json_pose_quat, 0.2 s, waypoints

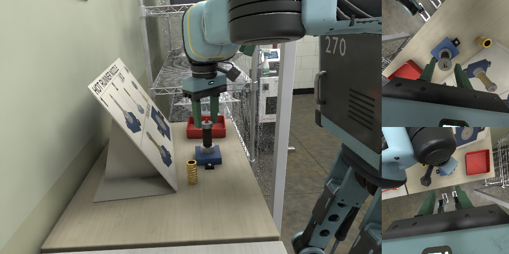R 297 -61 295, 35 0 -94, 0 -100 0, 48. L 403 -61 116, 1 0 -100, 81 59 0, 46. Base. Camera 440 609 375, 1 -93 -38, -100 2 -6
{"right": {"position": [0.297, -0.061, 0.295], "rotation": [0.001, 0.984, -0.001, 0.176], "gripper": 0.048}, "left": {"position": [0.403, -0.061, 0.116], "rotation": [0.003, 0.453, 0.892, 0.001], "gripper": 0.046}, "base": [0.000, 0.000, 0.000]}

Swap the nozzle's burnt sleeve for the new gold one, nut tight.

{"right": {"position": [0.297, -0.061, 0.296], "gripper": 0.049}, "left": {"position": [0.402, -0.061, 0.105], "rotation": [0.003, 0.498, 0.867, 0.001]}}
